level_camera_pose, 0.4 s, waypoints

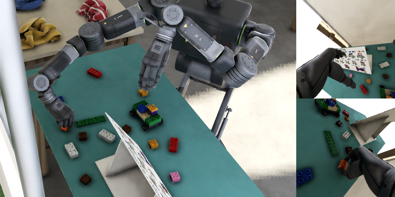R -238 1314 1189, 0 100 1, 89 0 -45, 14, tips 15 26 124, 15 67 125, 6 44 70, -10 40 62, -21 39 56. L 82 944 1100, 1 100 0, 43 -1 90, 96, tips 15 12 123, 21 -106 124, 4 -106 125, -13 -107 122, -28 -104 102. Base. Camera 1341, 6 69 72, 100 -8 0
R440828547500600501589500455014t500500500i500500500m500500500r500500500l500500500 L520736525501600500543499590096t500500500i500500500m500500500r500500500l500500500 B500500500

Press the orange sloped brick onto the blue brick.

R452820551500600500586500448000t502521494i503480494m500500496r500501497l500500498
